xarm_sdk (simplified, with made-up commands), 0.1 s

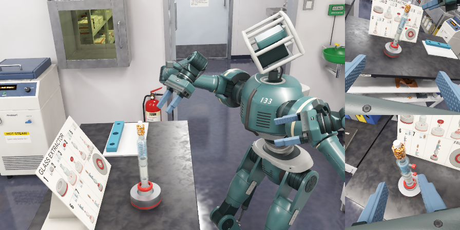R 517 -56 372, 73 5 -68, 7 -100 0, 47. L 300 288 358, 63 -70 -33, -71 -69 12, 110. Base. Camera 1079 943 887, -46 -78 -43, -85 52 -3
right.set_servo_cartesian([517.5, -56.4, 372.0, 179.9, -46.9, 3.8])
right.set_gripper_position(365)
left.set_servo_cartesian([300.3, 288.4, 358.5, 160.5, -69.5, -27.3])
left.set_gripper_position(850)
base.move(0.0, 0.0, 0.0)

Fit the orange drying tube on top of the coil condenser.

finish()
